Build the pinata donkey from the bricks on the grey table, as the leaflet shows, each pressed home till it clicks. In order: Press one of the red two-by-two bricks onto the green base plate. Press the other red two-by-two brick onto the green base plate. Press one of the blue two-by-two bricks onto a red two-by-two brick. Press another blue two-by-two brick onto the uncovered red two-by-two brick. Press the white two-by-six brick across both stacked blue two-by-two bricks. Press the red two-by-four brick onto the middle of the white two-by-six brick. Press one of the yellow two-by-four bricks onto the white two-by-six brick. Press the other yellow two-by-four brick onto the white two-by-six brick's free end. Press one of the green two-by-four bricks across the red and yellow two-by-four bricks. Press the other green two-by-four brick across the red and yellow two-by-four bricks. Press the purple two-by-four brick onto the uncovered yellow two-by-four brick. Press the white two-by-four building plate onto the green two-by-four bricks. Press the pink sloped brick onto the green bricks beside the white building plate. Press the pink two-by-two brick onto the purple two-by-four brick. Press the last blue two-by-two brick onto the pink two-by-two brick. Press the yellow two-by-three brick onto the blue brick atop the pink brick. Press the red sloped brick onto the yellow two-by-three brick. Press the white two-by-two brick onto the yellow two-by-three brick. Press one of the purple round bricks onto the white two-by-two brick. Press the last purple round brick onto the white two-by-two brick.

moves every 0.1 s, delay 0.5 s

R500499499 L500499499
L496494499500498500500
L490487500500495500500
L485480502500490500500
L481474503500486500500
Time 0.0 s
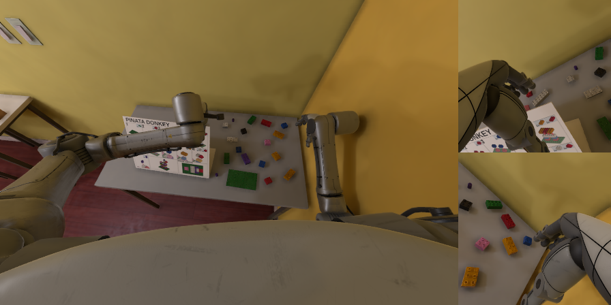C560 R584657367500600500492500600104t509490633i525612635m507613635r489613631e581639262 L473633359500600500508500400104t509510633i525388635m507387635r489387631e392598304

L479472503500483500500e500490507
L479473502500482500500e497480512
L480473502500482501500e494470516
L480473503500482501500e494465517
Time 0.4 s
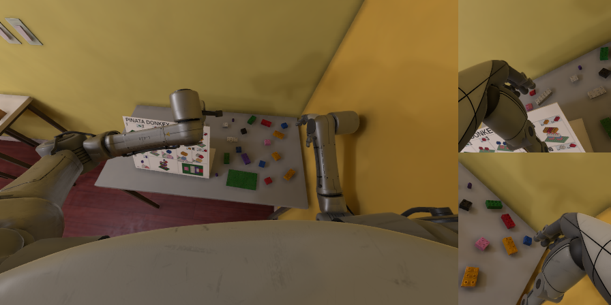C560 R584657367500600500492500600104t509490633i525612635m507613635r489613631e581639262 L470629359500600500513500401104t509510633i525388635m507387635r489387631e391598304

L479472503500482501500e489455516
L479471502500482500500e488444516
L480472502500485500500e489446512
L484477502500489500500e491457507
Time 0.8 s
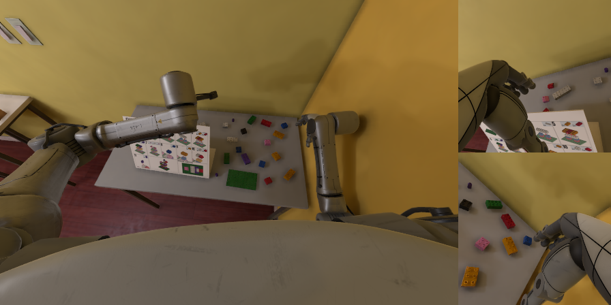C560 R584657367500600500492500600104t509490633i525612635m507613635r489613631e582639262 L462618361501600500537500407104t509510633i525388635m507387635r489387631e390593306

L489484501499493500500e494474503
Le499489502
hold
hold
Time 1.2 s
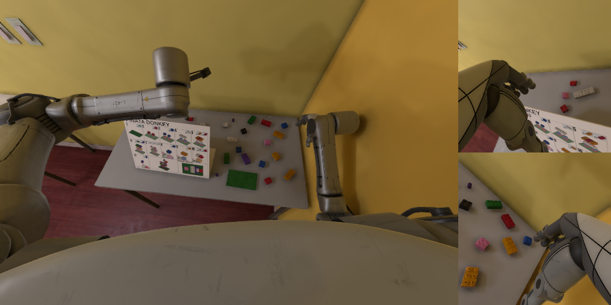C560 R584657367500600500492500600104t509490633i525612635m507613635r489613631e582639262 L453607362500600501560500420104t509510633i525388635m507387635r489387631e386574313

hold
hold
hold
L499499497
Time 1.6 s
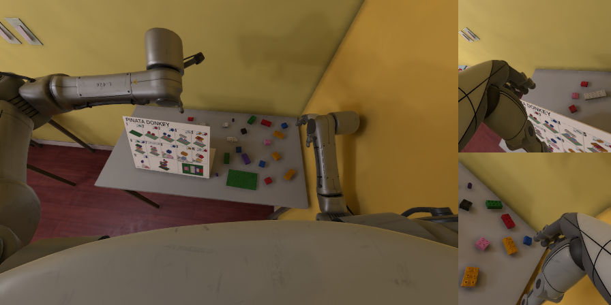C560 R584656367500600500492500600104t509490633i525612635m507613635r489613631e582639262 L449601363501600500566500425104t509510633i525388635m507387635r489387631e383562315

hold
L500499498
hold
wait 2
Lr500503500
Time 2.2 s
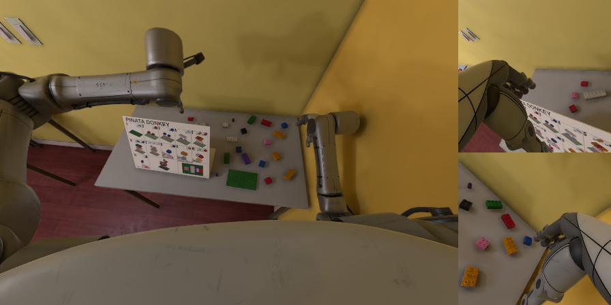C560 R584656367500600500492500600104t509490633i525612635m507613635r489613631e582639262 L449601363500600500566500425104t509510633i525388635m507387635r489387631e383562314

Lr499526500
Li501500500r499558481
Lr500563454
Lr501540446
Lr502514463
hold
Lr501501493
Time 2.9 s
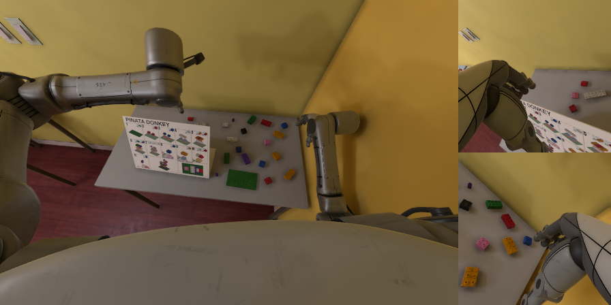C560 R584656367500600500492500600104t509490633i525612635m507613635r489613631e582639262 L449601363500600500566500425104t509510633i525388635m507387635r488403632e383562314

L502500498500501500500t501496501i500503501m500502500r500499495
L510503495501503501500t501493501i500506501m500506500e505493505
L521508491501506501500t502490500i500509500m500509500e510485510
L534513487500510500500t502490500i500510500m500510500e517479515
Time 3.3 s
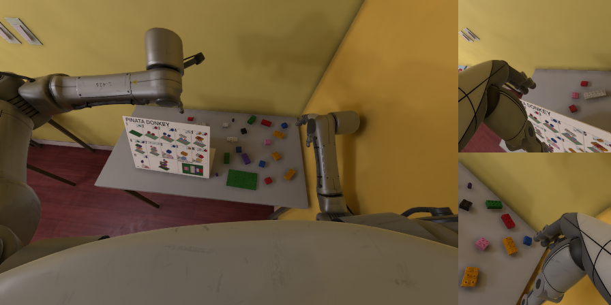C560 R584656367500600500492500600104t509490633i525612635m507613635r489613631e582639262 L449601363500600500566500425104t509510633i526388635m507387635r489457577e383562314

L543518484500514499500t502490500i500509499m500511500e524478518
R500499499 L548520482500517499500t502490500i500510500m500511500e528479519
L547521482499518500500t502490500i500510500m500511500e530494517
L546521483499519500500t502489500i500511500m500511500e530508514
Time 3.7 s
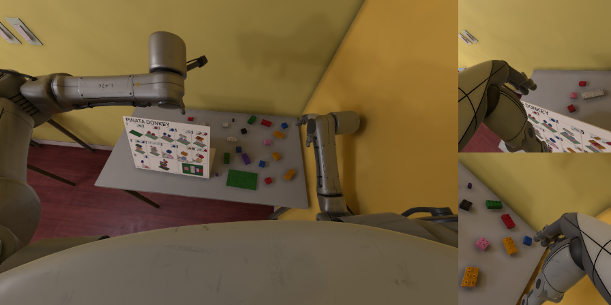C560 R585656367500600500492500600104t509490633i525612635m507613635r489613631e582639262 L452603362500600501564501423097t510505634i526393636m506391635r489456572e384561315

L544522483500519499500t502490500i500511500m500511500e525516510
L541521484500520499500t500499500i500501500m500501500e524515508
L539521485500520499500t500489499i499505500m500505499r500500498e524513507
L538521485500519499500t500501500i500502500m500502500r500501500
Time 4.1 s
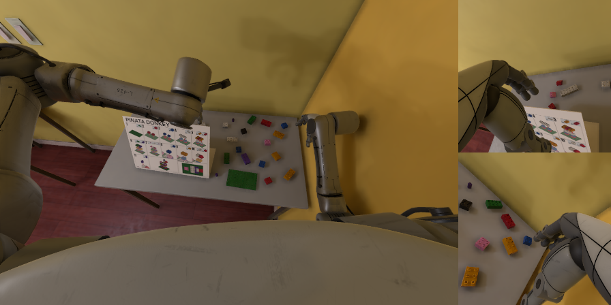C560 R584657367500600500492500600104t509490633i525612635m507613635r489613631e581639262 L470611355499600501546501411071t512492634i526405635m506405635r489456571e393552323

L537521486500519499500t500497500i500505500m500505500
L536521486500520499500t500493499i500504499m500504499r500500501e518521501
L535522486500520499500t502477495i499511498m500510497r500499497e517521500
L534523486500519499500t500501500i500501500m501500500r500499500
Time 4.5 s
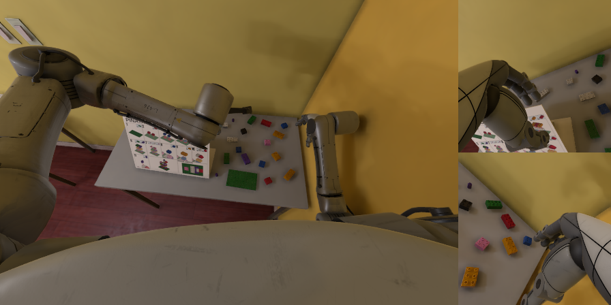C560 R584657367500600500492500600104t509490633i525612635m507613635r489613631e581639262 L489620349499600500519500402053t513483634i526414636m506414635r489456571e405557328

L533524487500519499500t499507502m500498502r500500501
L533525488500519499500t498513503
L532527488500520499500
L531529489500520499500i500499500e517514498
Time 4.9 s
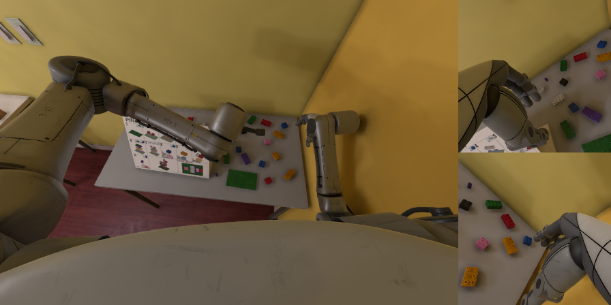C560 R584656367500600500492500600104t509490633i525612635m507613635r489613631e581639262 L505630343499600500491500400040t514476633i525420635m506420634r489457571e415563330

L529530489500519499500e518513498
L529532489500519498500e518514497
L528535489500519498500
L526538490500520499500
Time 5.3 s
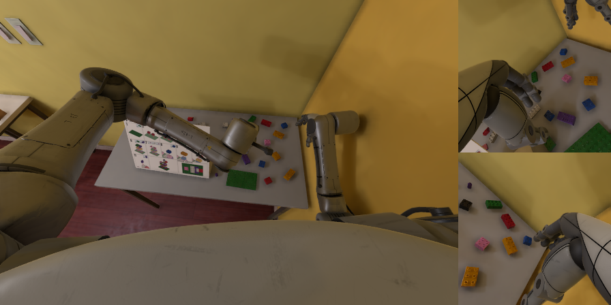C560 R584656367500600500492500600104t509490633i525612635m507613635r489613631e581639262 L520641338499600500463500407042t514478634i525420635m507419636r489456572e424570330

L524542491500519499500
L522547492500519499500e519525489
L518550493500519499500e520524488
L513551495500517499500e518526486
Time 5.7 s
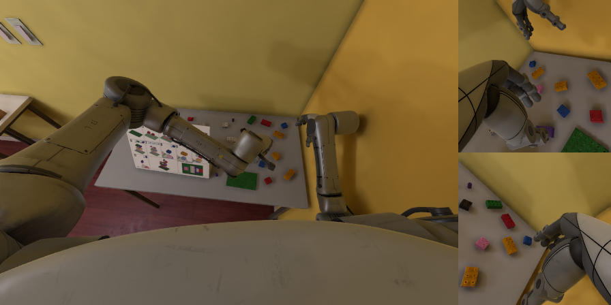C560 R584657367500600500492500600104t509490633i525612635m507613635r489613631e581639262 L533655334499600500438499421044t514479634i525419635m506419636r489456572e432576330

L509549497500515499500e515528484
L504540498500511499500e511524485
L501528499501507499500e506518488
L499514499e503511493
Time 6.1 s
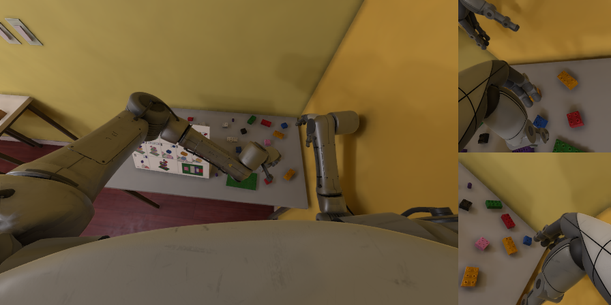C560 R584657367500600500492500600104t509490633i525612635m507613635r489613631e581639262 L543674330499600500419499442044t514479634i525419635m506419636r489456572e441585326

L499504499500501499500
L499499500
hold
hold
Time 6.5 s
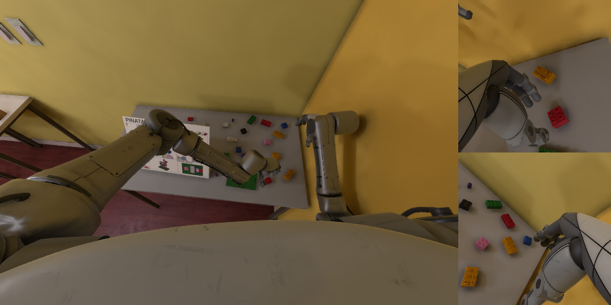C560 R584657367500600500492500600104t509490633i525612635m507613635r489613631e581639262 L546693329499600500409499459044t514479634i525419635m506419636r489456572e448595320

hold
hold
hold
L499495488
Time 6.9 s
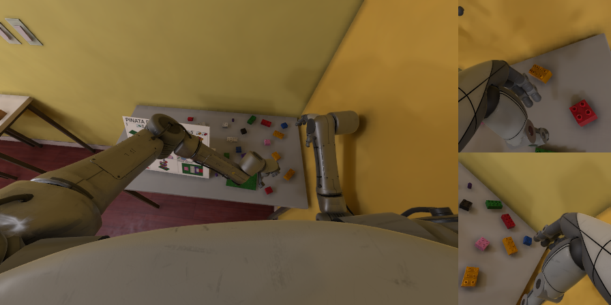C560 R584657367500600500492500600104t509490633i525612635m507613635r489613631e581639262 L547695329500600500408500461044t514479634i525419635m506419636r489456572e449597319

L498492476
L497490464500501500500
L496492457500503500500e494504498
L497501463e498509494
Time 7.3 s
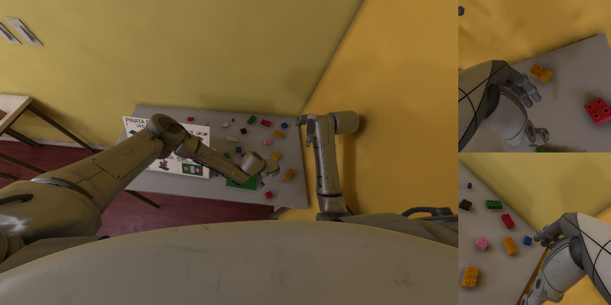C560 R584657367500600500492500600104t509490633i525612635m507613635r489613631e581639262 L547695329500600500408500461044t514479634i525419635m506419636r489456572e449597319

L498510476e500512491
L499509489500501500500
L499504496
hold
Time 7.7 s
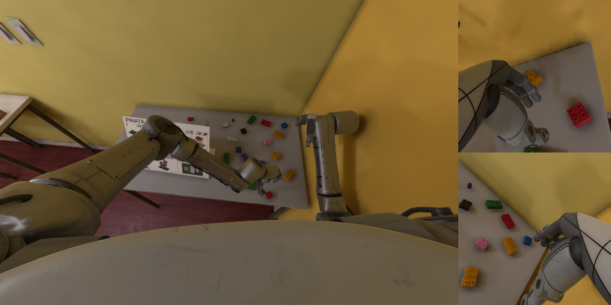C560 R584657367500600500492500600104t509490633i525612635m507613635r489613631e581639262 L546692318500600500408500462044t514479634i525419635m506419636r489456572e446598318

hold
hold
hold
hold
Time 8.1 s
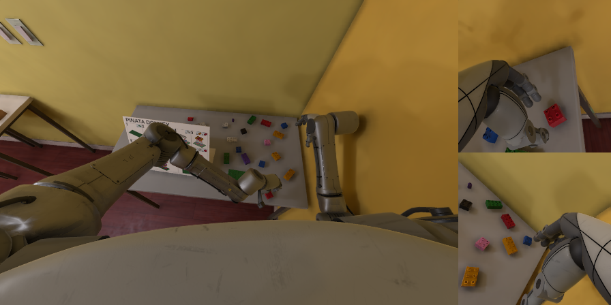C560 R584657367500600500492500600104t509490633i525612635m507613635r489613631e581639262 L545695310500600500407500464044t514479634i525419635m506419636r489456572e446603316

L499498500
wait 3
L503503498
L506507496
L508511495
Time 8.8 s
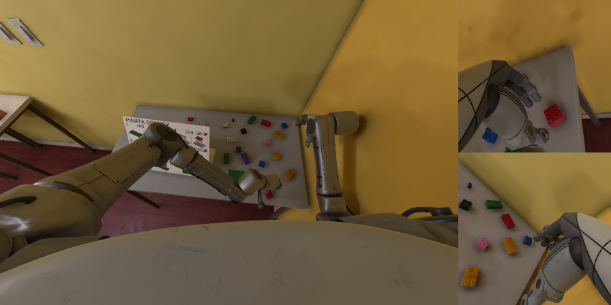C560 R584657367500600500492500600104t509490633i525612635m507613635r489613631e581639262 L545695310500600500407500464044t514479634i525419635m506419636r489456572e446602316

L507515496
L505517497
L501518498
L500515498
L499511499
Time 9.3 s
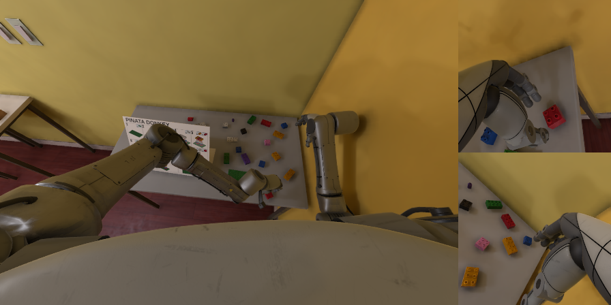C560 R584657367500600500492500600104t509490633i525612635m507613635r489613631e581639262 L547696310500600500407500464044t514479634i525419635m506419636r489456572e447604315

L499505499
L499501499
hold
hold
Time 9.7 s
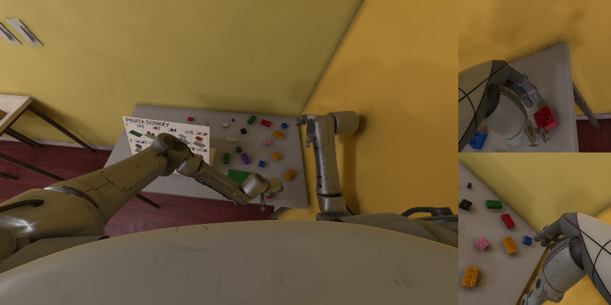C560 R584657367500600500492500600104t509490633i525612635m507613635r489613631e581639262 L549704309500600500407500464044t514479634i525419635m506419636r489456572e450609310

L499501499t501495500i500503500m500504500
L500502499t501492500i500507500m500508500
Lt502489500i500510500m500511500
Lt501495500i500510500m500506500
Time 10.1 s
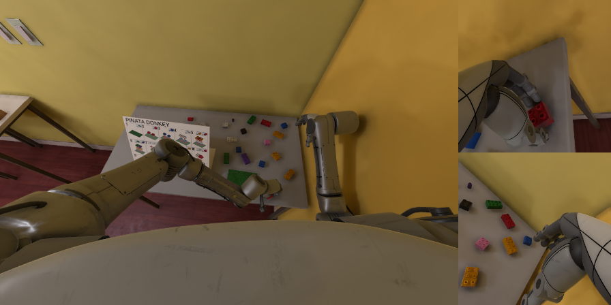C560 R584657367500600500492500600104t509490633i525612635m507613635r489613631e581639262 L549707309500600500407500464044t514479634i525419635m506419636r489456572e450612308

Lt500500499i500505500m500501499
Lt501485496i499505498m500507497r500500498
Lt503469489i498510496m500514494r500500497
Lt505459483i498517494m499519492r500500497
L499497499t504462484i498518494r500500497e502496504
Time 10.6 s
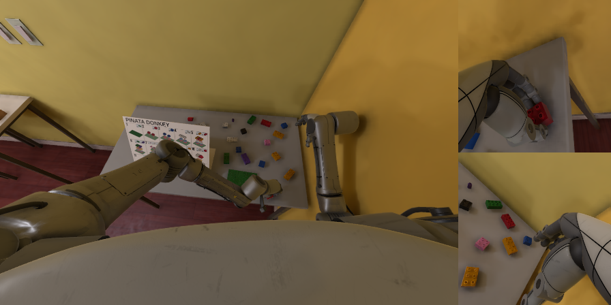C560 R584657367500600500492500600104t509490633i525612635m507613635r489613631e581639262 L550708309500600500407500464030t515472635i525426635m506426636r489456572e451612307

L499488499t504463485i498519494m499520492r500500497e500490510
L498478500500501500500t504463485r500500497e497484515
L492469505500505500500t504463485r500500497e492472524
L483465512500510500500t504463484r500499497e487461531
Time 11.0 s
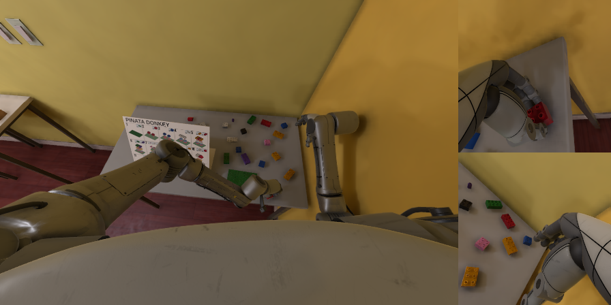C560 R584657367500600500492500600104t509490633i525612635m507613635r489613631e581639262 L550708309500600500407500464026t515471634i525428635m507428635r489456570e451612307

L474473519499515500500t504463484r500499497
L468486524499518500500t504463484r500499497
L465496526500519500500t504463484
L465503526500518500500t504463484r500499498
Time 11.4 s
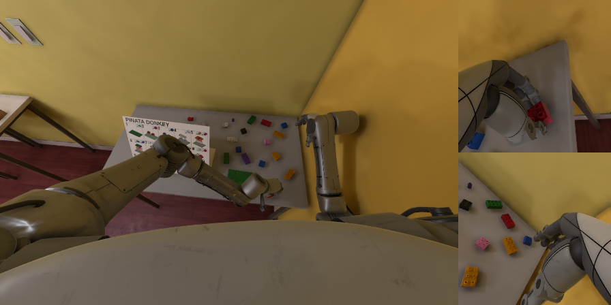C560 R584657367500600500492500600104t509490633i525612635m507613635r489613631e581639262 L549703309500600500407500464025t515470634i526428635m506428635r489456566e450608311

L467511525499517500500t504463485
L471519522499516500500t504463485r500498499
L479523515500513500500t504464485i497518494
L489521507500509501500t504464485m499519491
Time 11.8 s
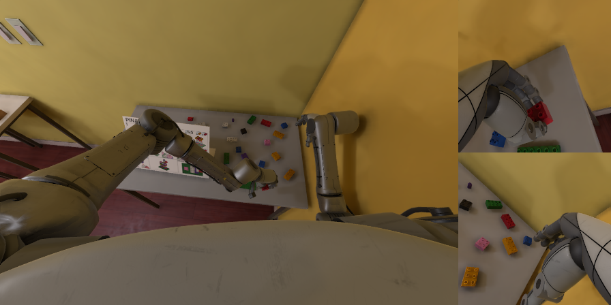C560 R584657367500600500492500600104t509490633i525612635m507613635r489613631e581639262 L540692316500600500401500483025t515470634i526428635m506428635r489455563e443593322

L496512502t503465486i498517494m499519492
L499504499t503465486
Lt503464485i498518494
Lt503464485
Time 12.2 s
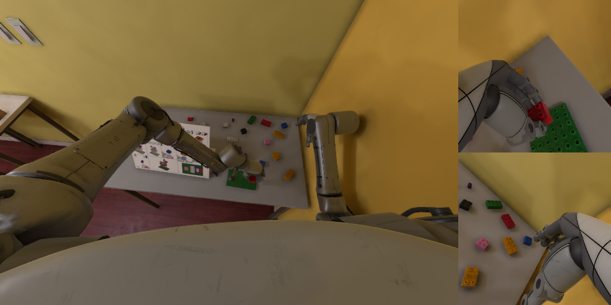C560 R584657367500600500492500600104t509490633i525612635m507613635r489613631e581639262 L526697327500600500400500509025t515470634i526428635m506428635r489454561e438588325

L499499499500500499500t503464485
L498502499500501499500t503464485
L497504499500501499500t503463485
L498505499t503463485
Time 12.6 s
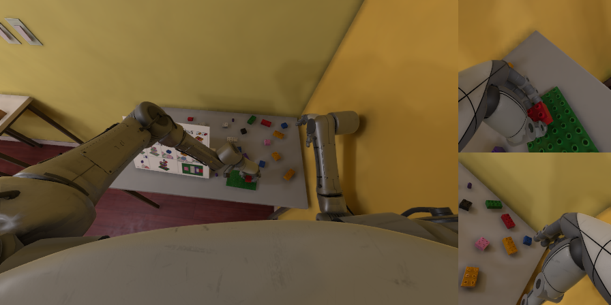C560 R584657367500600500492500600104t509490633i525612635m507613635r489613631e581639262 L524703329500600500401500517025t515470634i525428635m506428635r489453560e440590323

L499504499t503463485
Lt503463485
Lt503463485
Lt503464485m500519491
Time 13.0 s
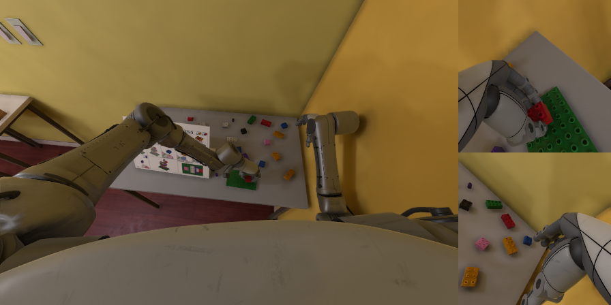C560 R584657367500600500492500600104t509490633i525612635m507613635r489613631e581639262 L523704329500600500402500517025t515470634i525428635m506429635r489453560e440591323

Lt503464485
L499501499t502464485
L499504499t502463485
L498507499t502463485
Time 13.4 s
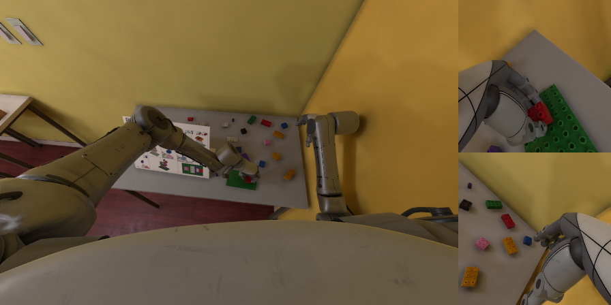C560 R584657367500600500492500600104t509490633i525612635m507613635r489613631e581639262 L523705329501600500402501518025t515470634i525428635m506428635r489453560e440593322

L498509500t502463485
L498510500t502463485m500519492
Lt504462484
Lt504462484
Lt504462484
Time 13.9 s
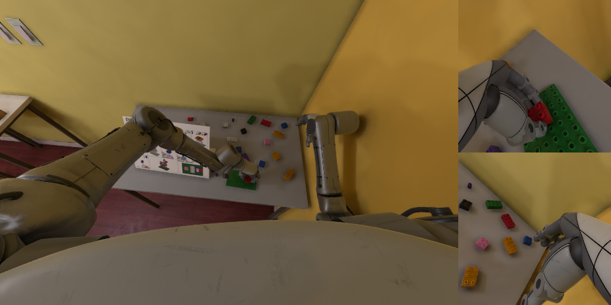C560 R584657367500600500492500600104t509490633i525612635m507613635r489613631e581639262 L523706329501600500402501518025t515470634i525428635m506429635r489453560e440593322

Lt504462484
L498509499t503471490i499514496m499514495
L498503499t501490498i500505499m500505499
L499497499t500501500i500499500m501500500
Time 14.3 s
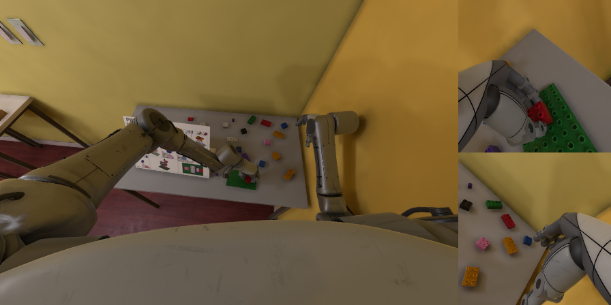C560 R584657367500600500492500600104t509490633i525612635m507613635r489613631e581639263 L523707330501600500402501518025t515470634i525428635m507429635r489453560e441594322

L499496499m500500499
Li499499500
Lt500500499m499499500
R497499498 L499496498t500502499i500497500m500497500
R491502500500501500500 L500488499t499507499i500493500m500493500r500501503
